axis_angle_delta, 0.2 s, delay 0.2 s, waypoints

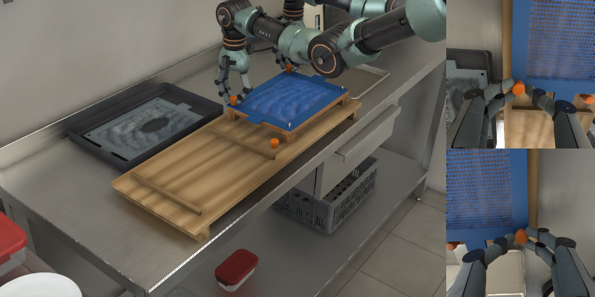R 639 -138 1013, 0 0 -100, 100 -1 0, 15, tips 0 -18 145, 12 15 146, -12 13 146. L 638 130 1013, 0 0 -100, -100 0 0, 15, tips 0 15 145, 12 -19 146, -12 -15 146. Base. Camera -182 1150 1715, 54 -64 -55, -77 -64 -1

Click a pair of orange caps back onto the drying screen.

right position: 0.1 -0.2 0.0; rotation: 0.75 -0.66 -0.06 0.4; gripper: 4.3; thumb: 0.0 -1.2 0.0; index: 0.0 1.4 0.0; middle: 0.0 1.7 0.0
left position: 0.2 0.1 0.0; rotation: -0.55 0.38 0.75 0.6; gripper: 4.3; thumb: 0.0 1.4 0.0; index: 0.0 -1.3 0.0; middle: 0.0 -1.4 0.0
base: 0.0 0.0 0.0
